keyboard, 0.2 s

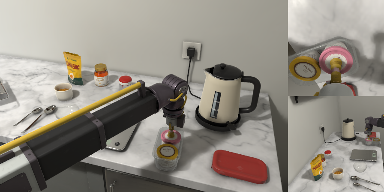R 94 619 719, 0 100 0, 35 0 94, 0. Camera 1589, 0 54 84, 100 0 0

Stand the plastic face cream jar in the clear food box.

> a1 f3 z40
